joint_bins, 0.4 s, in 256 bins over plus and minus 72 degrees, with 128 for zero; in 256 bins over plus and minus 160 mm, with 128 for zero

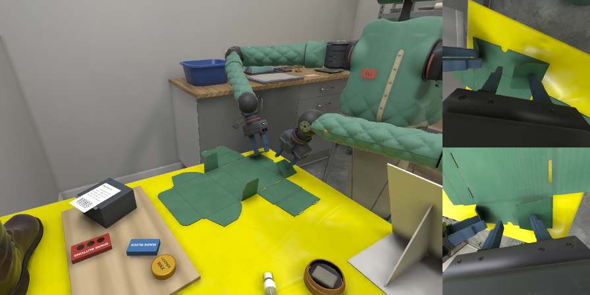R joints 89 61 -107 121 96 -52 -127, 638 -207 798, 0 46 -89, 0 -89 -46, 56. L joints 73 32 -89 115 77 -62 82, 636 -86 798, 0 -45 -89, 0 89 -45, 56. Torso joints 596. Base. Camera 1334 439 1267, -54 -72 -44, -80 60 -1

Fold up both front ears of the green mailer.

138 122 128 124 127 112 135 130 138 128 126 131 134 116 114 130 128 128 128 128
